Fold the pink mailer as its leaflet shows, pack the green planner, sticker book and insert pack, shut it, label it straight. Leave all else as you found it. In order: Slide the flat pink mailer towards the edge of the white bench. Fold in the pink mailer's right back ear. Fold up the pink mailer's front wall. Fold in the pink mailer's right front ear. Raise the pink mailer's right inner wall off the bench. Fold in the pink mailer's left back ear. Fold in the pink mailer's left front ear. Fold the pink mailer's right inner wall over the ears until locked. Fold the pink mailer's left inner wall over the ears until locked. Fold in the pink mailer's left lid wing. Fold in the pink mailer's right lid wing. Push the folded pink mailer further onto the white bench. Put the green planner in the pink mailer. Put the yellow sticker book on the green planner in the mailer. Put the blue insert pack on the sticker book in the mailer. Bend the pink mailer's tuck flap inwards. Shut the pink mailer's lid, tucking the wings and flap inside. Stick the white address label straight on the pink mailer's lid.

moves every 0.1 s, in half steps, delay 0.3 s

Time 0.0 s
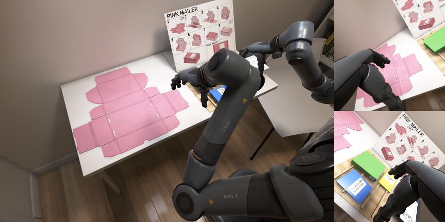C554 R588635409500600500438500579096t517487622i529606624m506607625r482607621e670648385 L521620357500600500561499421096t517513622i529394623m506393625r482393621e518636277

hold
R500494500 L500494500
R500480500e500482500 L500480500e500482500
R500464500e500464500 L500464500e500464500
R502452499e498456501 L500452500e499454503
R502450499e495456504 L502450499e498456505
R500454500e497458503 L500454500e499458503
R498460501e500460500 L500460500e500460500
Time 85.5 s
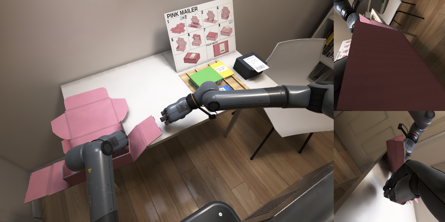C554 R500669360457587522422476442000t516541623i524552625m506550624r487541561e623612347 L449672334473585545414500449000t515462623i524447625m506448625r487449621e475636223

R497506499505504491500r500500501 Lt504475489i499516493m500508496
R494514496508508483500 Lt504472486i499517491m500509495
R493518494511510480500 Lt503482492i499511495m500505497
R494520496513512479500t501503499 Lt502491496i499507497m500503499
R495518498513512479500 Lt501500499i500502499m500500499
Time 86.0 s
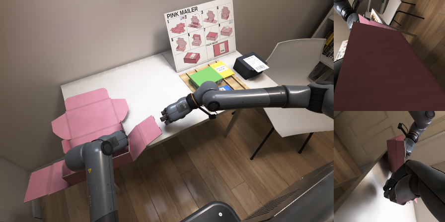C554 R500669360459588524421479443000t516541623i524552624m506550624r487541560e622612347 L449672334473585545414500449000t516458622i524450624m506450624r487449621e475636223

R497518497511510480500 Lt501503500i500499500m500499500
R499516498508508488500
R503514501 Lt500501500
R503514501
R505518502 Li500501500
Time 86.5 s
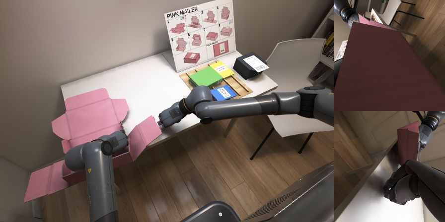C554 R499674360480591536413501450000t516541623i524552624m506550624r487541561e615616345 L449672334473585545414500449000t516459622i524449624m506450624r487449621e475636223

R508524503i500499500 Lm500501500
R509528505
R511534506 Lt501499500
R514538507t500503499 L500502504i500501500
hold
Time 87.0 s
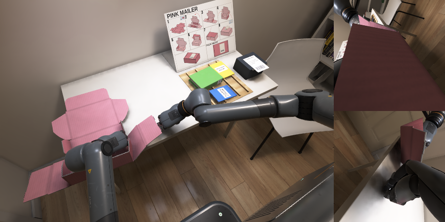C554 R499676359480590539413502451000t516540623i524551624m506550624r487541561e615618344 L449672334473585546414500449000t516461622i524449625m506449624r487449621e475636223

Li500502500
Ri500501501 Li500502499
Lt501498500
hold
Ri500502500
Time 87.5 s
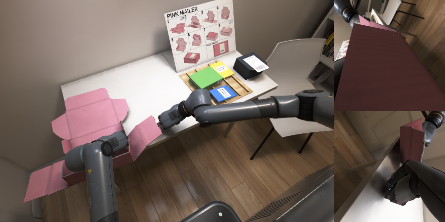C554 R499676359479590539413501451000t516540623i524550624m506550624r487541561e615618344 L450672334473585546414500449000t516461622i524449625m506450624r487449621e475636223

Rt500503499 Lt501498500
hold
hold
hold
hold
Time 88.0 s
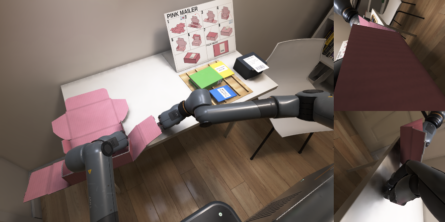C554 R499676359479590539413501451000t516540623i524550624m506550624r487541561e615618344 L450671334473585546414500449000t516460623i524449624m506450624r487449621e475636223

hold
R511538506 L497502503
hold
Ri500502501
R514538507
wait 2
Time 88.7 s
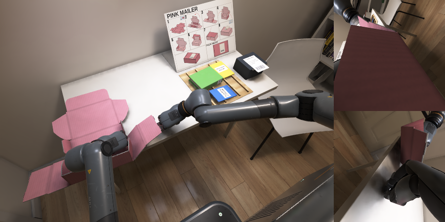C554 R499676359479590539413501451000t516540623i524550623m506550624r487541561e615618344 L449671334473585546414500449000t516460623i524449625m506450624r487449621e475636223

R514542507
R514544507t500502499
R514546507
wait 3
Ri500504502
hold
hold
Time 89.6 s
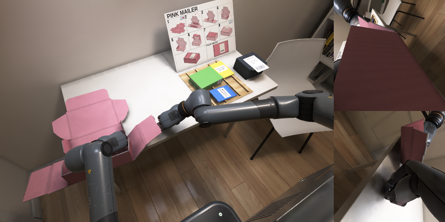C554 R499676359479590539413500451000t515539623i524549623m506550624r487541561e615618343 L449671333473585546414500449000t516460623i524449625m506450624r487449621e475636223

R517550508
R517552508
R517554508t500503499
hold
Rt500503499i501506502
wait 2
R520536511t500500499i501509503m500503500r500500501 L496506502497506499500t501501500i500499500m500497500r500497501
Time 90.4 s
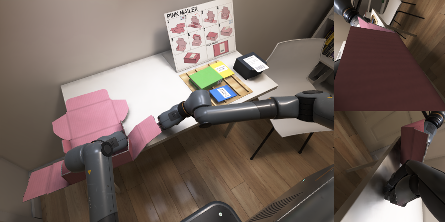C554 R498676359478589539413500451000t515538623i524547623m506550624r487541561e615618343 L449671333473585546414500449000t516460623i524449625m506450624r487449621e475636223

R523518512t500487501i502521505m500513502r500499503 L493508499494512496500t500512501i501488501m500489501r499491501
R524494509t500473501i503529504m500524502r500499505 L489508494489516494500t500525501i502475501m500476502r498473501
R528468505497500497500t500471500i503527501m500525500r500499505 L484506489484516494500t500527501i503473501m500475501r497471500
R548448494492500501500t501481499i502522499m500518499 L482502484478510490500i502481499m500483499r498479499
R571440489488500503500i501512497m500512499 L478500479472502486500i501489499m500488499
